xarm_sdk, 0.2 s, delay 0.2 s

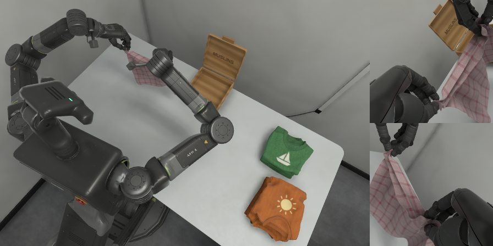R 526 -38 279, 11 6 -99, 86 50 13, 0, tips 17 48 121, 26 56 126, 4 53 124, -13 49 122, -28 51 110. L 547 155 284, 10 -8 -99, -79 61 -13, 0, tips 16 -46 122, 22 -60 126, 4 -54 124, -12 -53 121, -28 -54 109. Base. Camera 26 -410 1072, 36 19 -91, 44 -90 -1
right.set_servo_cartesian([525.7, -38.3, 279.2, 172.6, 0.2, 120.1])
right.set_gripper_position(0)
right.move_thumb(16.6, 47.8, 120.9)
right.move_index(26.2, 55.5, 126.0)
right.move_middle(4.2, 53.1, 124.3)
right.move_ring(-12.6, 48.8, 121.8)
right.move_little(-27.7, 50.6, 109.6)
left.set_servo_cartesian([547.2, 154.9, 283.6, -172.6, -0.1, -127.6])
left.set_gripper_position(0)
left.move_thumb(16.1, -46.2, 122.1)
left.move_index(21.9, -59.6, 125.7)
left.move_middle(4.2, -54.3, 124.0)
left.move_ring(-12.5, -52.5, 121.3)
left.move_little(-27.7, -54.4, 109.5)
base.move(0.0, 0.0, 0.0)

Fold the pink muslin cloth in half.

right.set_servo_cartesian([510.0, -57.0, 341.1, 169.8, 0.3, 120.0])
right.move_thumb(18.9, 68.2, 110.1)
right.move_index(19.8, 38.2, 118.1)
right.move_middle(4.7, 46.5, 121.0)
right.move_ring(-12.6, 48.7, 121.8)
right.move_little(-27.7, 51.0, 109.6)
left.set_servo_cartesian([533.3, 153.9, 345.0, -169.7, -0.2, -127.6])
left.move_thumb(16.4, -54.0, 119.0)
left.move_index(20.2, -51.2, 123.1)
left.move_middle(4.4, -52.5, 123.0)
left.move_ring(-12.5, -53.3, 121.4)
base.move(-0.1, 0.0, 0.0)
